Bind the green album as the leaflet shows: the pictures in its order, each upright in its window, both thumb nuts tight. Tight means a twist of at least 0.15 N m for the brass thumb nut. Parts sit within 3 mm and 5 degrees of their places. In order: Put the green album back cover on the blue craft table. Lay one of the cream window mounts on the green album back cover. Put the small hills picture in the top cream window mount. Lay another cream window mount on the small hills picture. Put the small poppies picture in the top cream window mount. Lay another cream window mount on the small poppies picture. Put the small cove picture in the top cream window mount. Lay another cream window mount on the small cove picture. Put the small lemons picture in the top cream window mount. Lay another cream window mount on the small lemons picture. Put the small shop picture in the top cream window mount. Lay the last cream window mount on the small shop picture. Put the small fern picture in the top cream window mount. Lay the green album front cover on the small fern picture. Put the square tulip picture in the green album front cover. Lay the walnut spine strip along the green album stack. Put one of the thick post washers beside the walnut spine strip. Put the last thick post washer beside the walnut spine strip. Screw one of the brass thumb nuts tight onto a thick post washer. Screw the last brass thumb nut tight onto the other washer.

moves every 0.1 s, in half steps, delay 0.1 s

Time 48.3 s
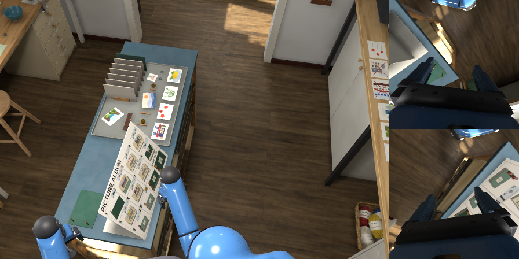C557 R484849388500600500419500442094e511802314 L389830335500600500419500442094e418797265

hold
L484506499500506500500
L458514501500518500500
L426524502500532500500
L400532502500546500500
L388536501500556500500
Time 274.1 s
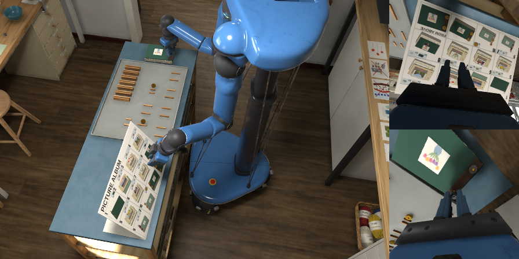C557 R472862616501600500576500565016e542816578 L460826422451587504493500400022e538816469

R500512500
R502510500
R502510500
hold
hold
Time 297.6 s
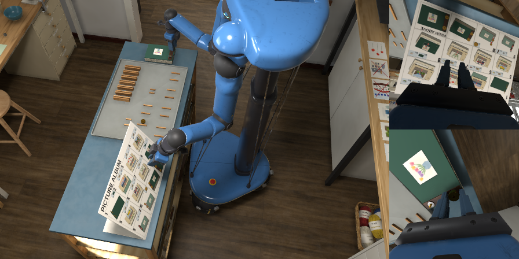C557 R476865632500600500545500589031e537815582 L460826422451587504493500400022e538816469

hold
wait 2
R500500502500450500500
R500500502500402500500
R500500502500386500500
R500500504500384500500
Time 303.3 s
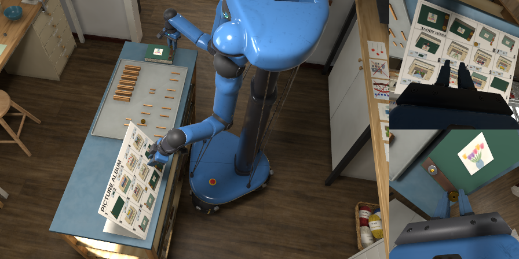C557 R475865633500600500434500575023e537815583 L460826422451587504493500400022e538816469

R502500498500616500500
R502500496500616500500
R500500496500616500500
R500500496500608500510
R500500498500566500508
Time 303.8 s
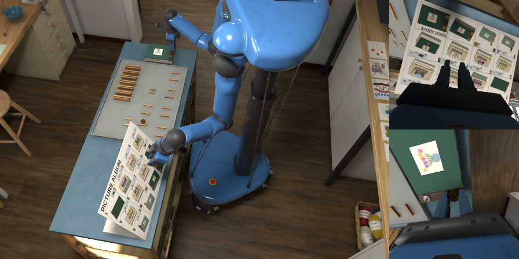C557 R476865632500600500535500594023e537815582 L460826422451587504493500400022e538816469

R500500500500524500500
R500500500
hold
hold
hold
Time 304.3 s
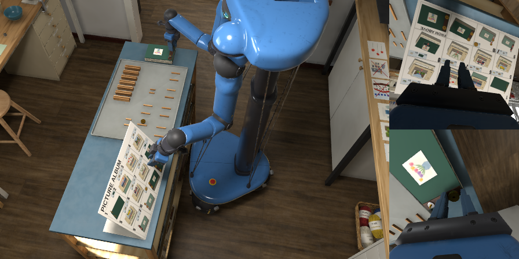C557 R476865632500600500545500589031e537815582 L460826422451587504493500400022e538816469

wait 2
R500500500500450500500
R500498502500402500500
R500498504500386500500
R500500504500384500500
R500500504500382500500
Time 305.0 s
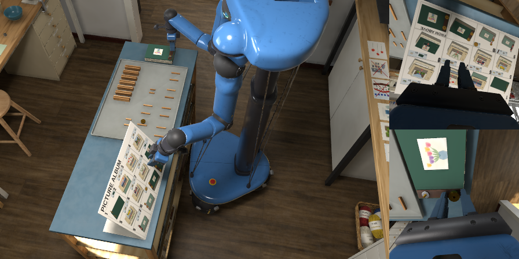C557 R476865633500600500477500597031e537815583 L460826422451587504493500400022e538816469

R498498502500384500500
R498498502500384500500
R498500502500384500500
R498500502500384500500
R496500500500384500500
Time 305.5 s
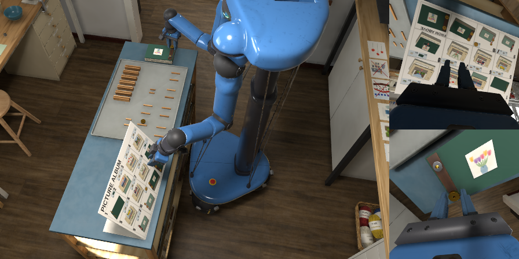C557 R475865633500600500403500523031e537815583 L460826422451587504493500400022e538816469

R496500498498384500500
R498500498500384500500
R498498500500384500500
R498498498500384500500
R498500496500384500500
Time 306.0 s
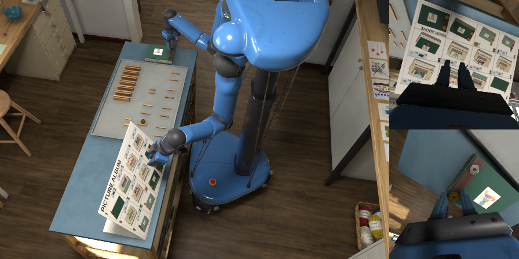C557 R474865633500600500436500423031e536815583 L460826422451587504493500400022e538816469

R500500496500384500500
R500500498500384500500
R500498498500384500500
R502498496500384500500
R502500496500384500500
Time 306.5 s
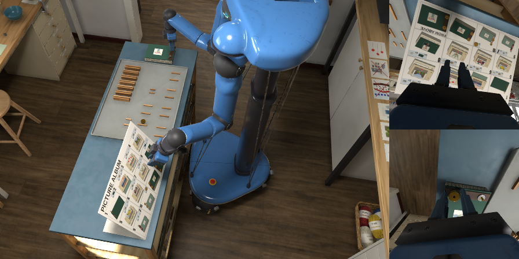C557 R474865632500600500530500405031e536815583 L460826422451587504493500400022e538816469

R502500498500384500500
R504500500500384500500
R504500500500384500500
R504498500500384500500
R502498500500384500500
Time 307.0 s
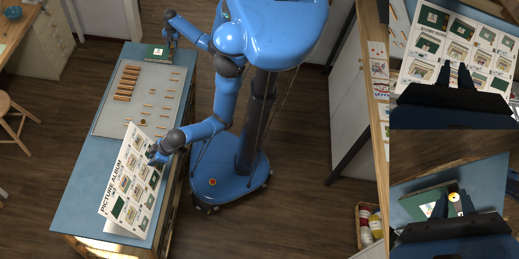C557 R475865632500600500599500484031e537815583 L460826422451587504493500400022e538816469

R502500500500394502468
R502500500500434502500
R502500500500476500500
hold
hold
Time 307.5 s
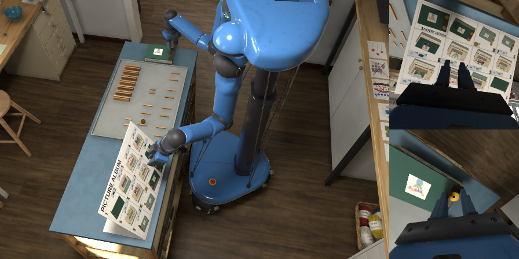C557 R475865632500600500583500555031e537815582 L460826422451587504493500400022e538816469

hold
R500498500500510500500
R498498500500550500500
R498498500500592500500
R496498500500612500500
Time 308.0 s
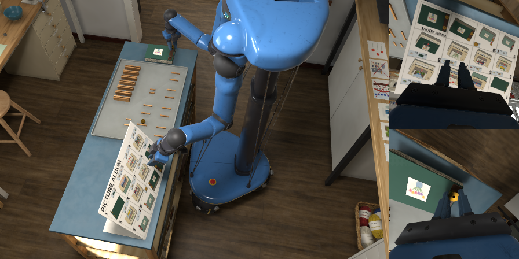C557 R475865632500600500591500541022e537815582 L460826422451587504493500400022e538816469

R496498500500616500500
R496500500500618500500
R498500502500616500500
R498500502500616500500
R498500502500616500500
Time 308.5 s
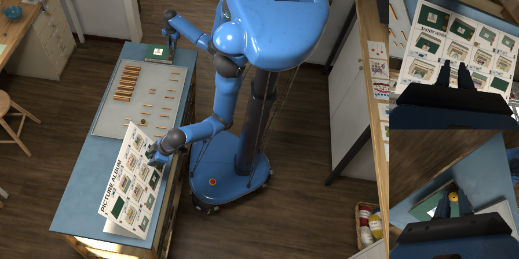C557 R474865632500600500571500430022e537815583 L460826422451587504493500400022e538816469

R500500502500616500500
R500500502500616500500
R500500502500616500500
R502500502500616500500
R502500502500616500500
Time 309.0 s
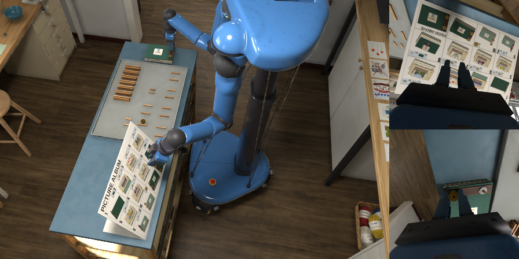C557 R474865633500600500479500402022e536815583 L460826422451587504493500400022e538816469

R502500502500616500500
R502500502500616500500
R504500502500616500500
R504500500500616500500
R504500500500616500500
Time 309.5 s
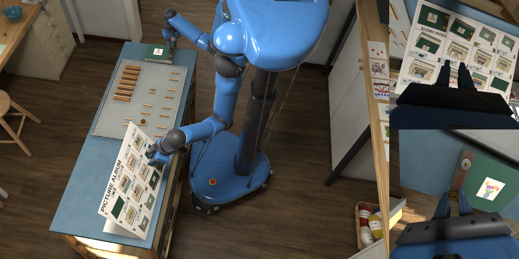C557 R475865633500600500401500485022e537815583 L460826422451587504493500400022e538816469

R504500498500618500500
R502500498500616500500
R502500498500616500500
R502500498500616500500
R500500498500616500500
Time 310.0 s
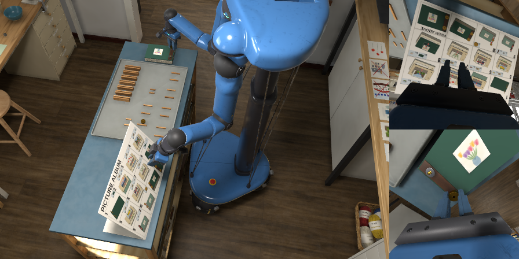C557 R476865633500600500434500575022e537815583 L460826422451587504493500400022e538816469

R500500496500616500500
R500500496500616500500
R500500498500608500510
R500500498500568500500
R500500500500524500500
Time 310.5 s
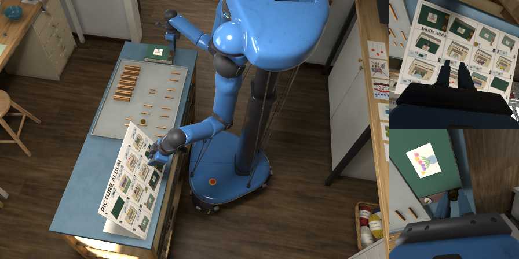C557 R476865632500600500535500594022e537815582 L460826422451587504493500400022e538816469

hold
hold
hold
R500500500500452500500
R500500502500402500500
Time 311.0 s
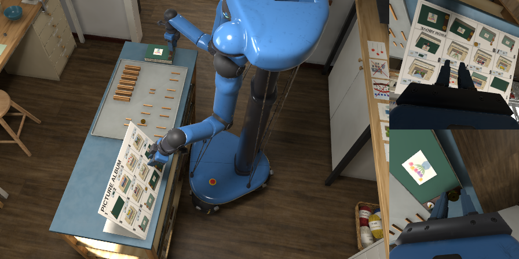C557 R476865632500600500531500595032e537815582 L460826422451587504493500400022e538816469

R500498504500386500500
R500498504500386500500
R498500502500386500500
R498500502500386500500
R498500502500386500500
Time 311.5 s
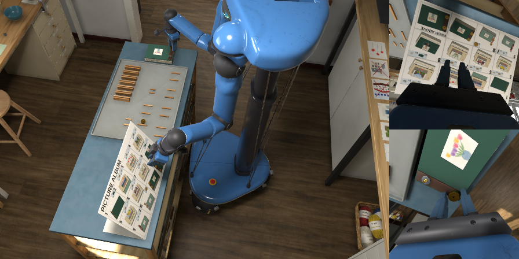C557 R475865633500600500439500579032e537815583 L460826422451587504493500400022e538816469

R498500502500386500500
R498500502500386500500
R498498500498386500500
R496498500498386500500
R496500500500384500500
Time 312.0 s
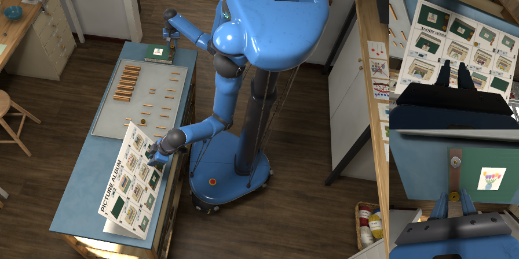C557 R475865633500600500402500483032e537815583 L460826422451587504493500400022e538816469

R498500498500384500500
R498500496500386500500
R498500496500386500500
R500500498500386500500
R500498498500386500500
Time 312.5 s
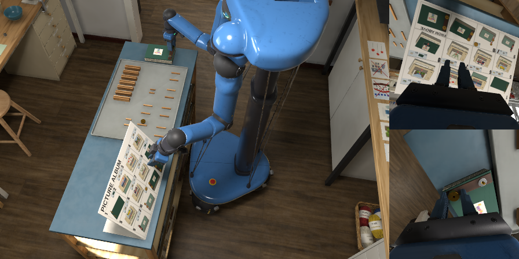C557 R474865633500600500470500405032e536815583 L460826422451587504493500400022e538816469

R500498498500394500468
R500500498500434500500
R500500498500476500500
hold
hold
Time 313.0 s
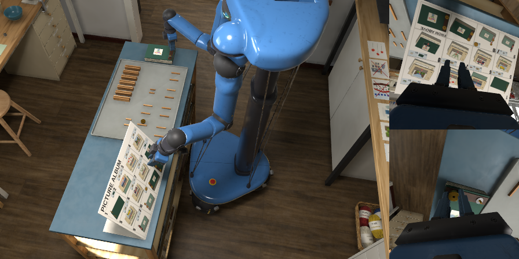C557 R474865632500600500532500405022e536815583 L460826422451587504493500400022e538816469

hold
R500500500500508500500
R500500502500546500500
R500502502500586500500
R502502504500604500500
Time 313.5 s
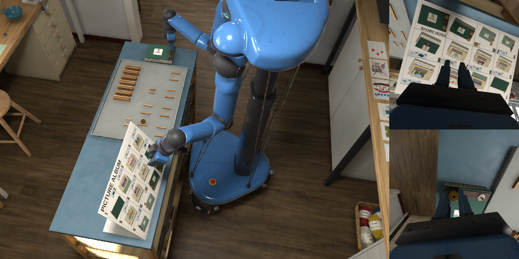C557 R474865633500600500508500400022e536815583 L460826422451587504493500400022e538816469

R502504502500606500500
R502504502500608500500
R502506502500608500500
R504506502500606500500
R504508500500606500500
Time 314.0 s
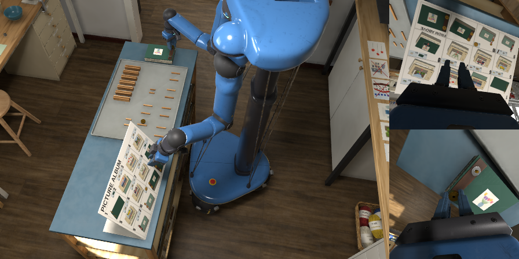C557 R474865633500600500420500441022e536815583 L461826422450587504493500400022e538816469

R504508500500608500500
R504508500500604500500
R504508498500592498500
R502508498500572498500
R502508498500542500500
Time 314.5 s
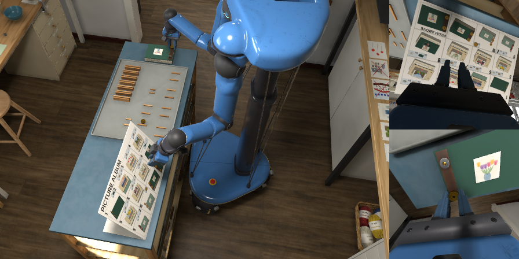C557 R475865633500600500404500529022e536815583 L461826422450587504493500400022e538816469

hold
hold
R502508498500530500500
R502508498500554500500
R502508498500538498500
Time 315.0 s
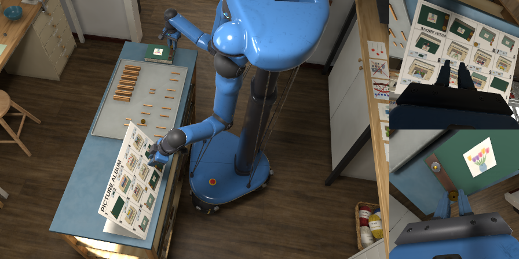C557 R475865633500600500415499553022e537815583 L461826422450587504493500400022e538816469

R500508498500514498500
hold
R500508498498502500500
hold
hold
R502508498500530500500
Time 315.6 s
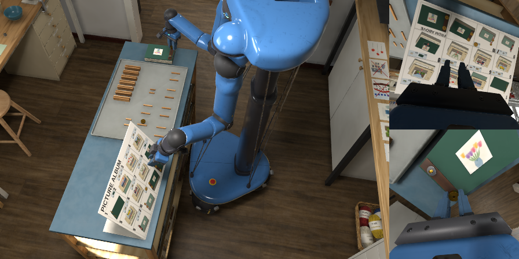C557 R475865633500600500422500562022e537815583 L461826422450587504493500400022e538816469

R502508498500554500500
R502508498498540500500
hold
hold
R500504500500502498518
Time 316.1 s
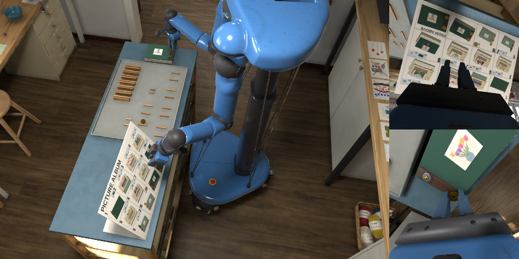C557 R475865633499600500440500580022e537815583 L461826422450587504493500400022e538816469

R500500500
R500498500
hold
hold
hold
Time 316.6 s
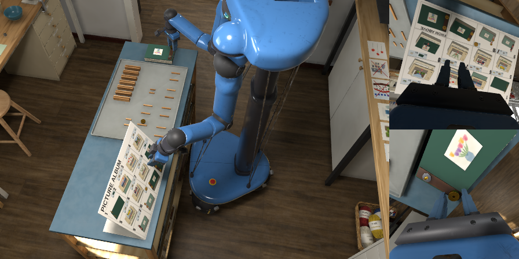C557 R475865633500600500441500581040e537815583 L460826422451587504493500400022e538816469

hold
hold
R500474500
R500448500
R500442498500498502500
R497454490500492502500
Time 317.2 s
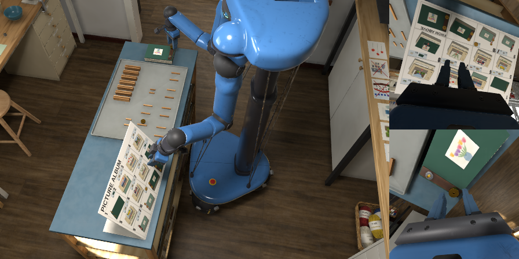C557 R475860633500600500441500581040e536815583 L460826422451587504493500400022e538816469

R488474473504476506500
R476496456509460511500
R469510440511448515500
R466516433514442519500
R466520431516440521500
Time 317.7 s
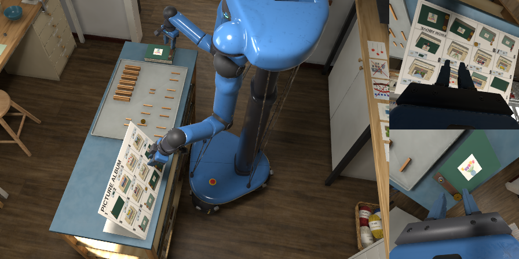C557 R470855622489599506418488556040e544816577 L460826422451587504493500400022e538816469

R466522431516438521500
R466520431514438521500
R466520429514440521500
R466520429514440521500
R468518426514438519500
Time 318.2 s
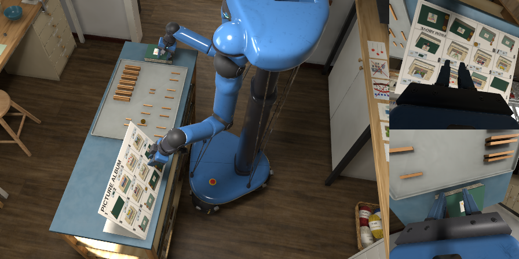C557 R460860603466594507406466499040e556815573 L460826422451587504493500400022e538816469

R472514426513436515500
R474512426513436511500
R476508426515436507500
R480504427514436505500
R484500429514436499500
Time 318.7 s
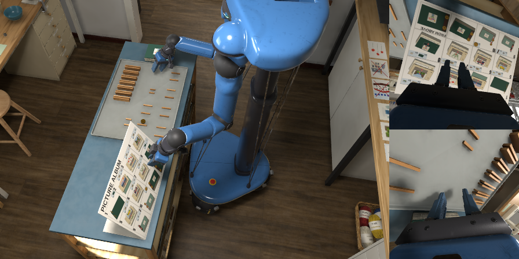C557 R453863582456590496428462442040e558815575 L460826422451587504493500400022e538816469

R486498431516436495500
R488494433517438491500
R493492434517438489500
R492492432517438489500
R492494430515438491500
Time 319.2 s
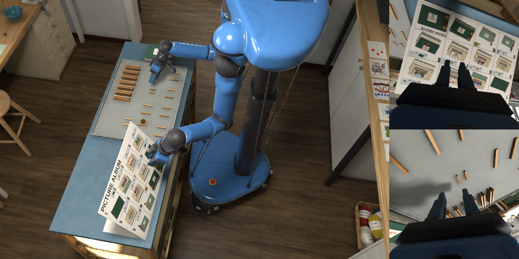C557 R450862563468594487474478406040e547816576 L460826422451587504493500400022e538816469

R490496427515438491500
R487500421515438493500
R485502413512436495500
R484504409510436495500
R484506409510436497500
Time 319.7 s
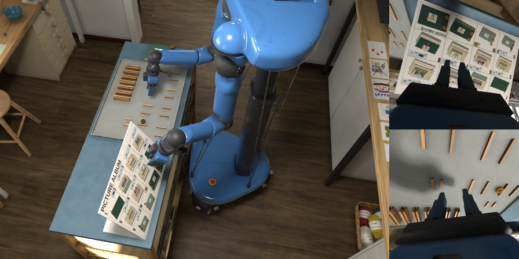C557 R446862541483598486532492406040e531815572 L460826422451587504493500400022e538816469

R484506409510436497500
R487504417510436497500
R488502425510436497500
R489498435512438497500
R491496445514438497500
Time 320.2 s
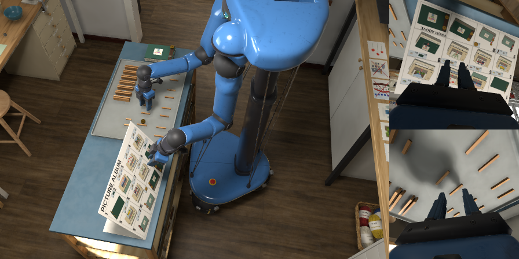C557 R442864518494599489581499441040e515809560 L460826422451587504493500400022e538816469

R494498456514438497500
R495502464512440497500
R496512474510456497500
R497522482506472500500
R497516492502486500500
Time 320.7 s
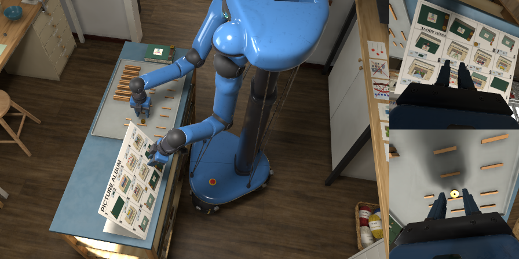C557 R441865508500600499599500485040e508804552 L460826422451587504493500400022e538816469

hold
hold
R502500500
hold
hold
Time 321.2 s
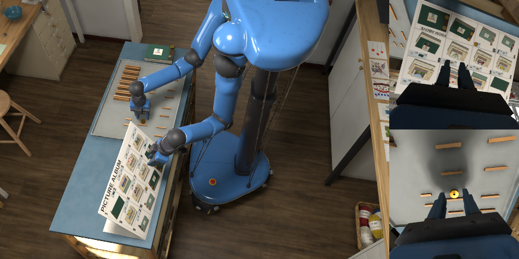C557 R441867507500600500600500492040e507804551 L460826422451587504493500400022e538816469

hold
R500512498500498500500
R500524494500496500500
R500524494
R500520496
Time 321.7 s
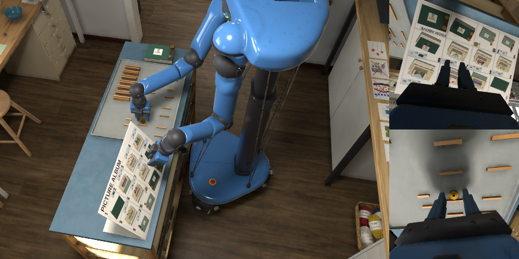C557 R441870506500600500600500493040e507803551 L460826422451587504493500400022e538816469

R500518500
R500516500
R500510500
hold
hold
